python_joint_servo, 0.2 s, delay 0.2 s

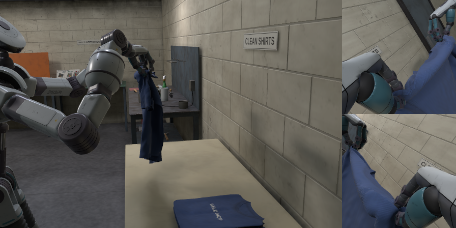R joints 70 51 -26 118 68 -77 22, 647 -203 635, 38 22 -90, 78 45 44, 0, tips 17 48 152, 31 67 155, 4 71 156. L joints 80 43 -37 96 93 -69 -12, 722 140 642, 24 -38 -89, -47 75 -45, 0, tips 23 -51 151, 31 -69 156, 6 -63 153. Torso joints 569. Base. Camera 233 -1720 774, 33 92 -22, 94 -34 -3
right.servo_j([1.228, 0.890, -0.457, 2.067, 1.185, -1.342, 0.379])
right.gripper.move(0.000)
right.move_thumb(0.017, 0.048, 0.152)
right.move_index(0.031, 0.067, 0.155)
right.move_middle(0.004, 0.071, 0.156)
left.servo_j([1.390, 0.755, -0.645, 1.672, 1.630, -1.202, -0.217])
left.gripper.move(0.000)
left.move_thumb(0.023, -0.051, 0.151)
left.move_index(0.031, -0.069, 0.156)
left.move_middle(0.006, -0.063, 0.153)
torso.move(0.569)
base.move(0.000, 0.000, 0.000)

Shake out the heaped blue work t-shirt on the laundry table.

right.servo_j([1.310, 0.875, -0.443, 2.036, 1.182, -1.379, 0.399])
right.move_thumb(0.026, 0.081, 0.138)
right.move_index(0.029, 0.044, 0.144)
right.move_middle(0.006, 0.057, 0.148)
left.servo_j([1.456, 0.721, -0.624, 1.634, 1.636, -1.221, -0.191])
left.move_thumb(0.026, -0.080, 0.138)
left.move_index(0.028, -0.043, 0.143)
left.move_middle(0.007, -0.055, 0.148)
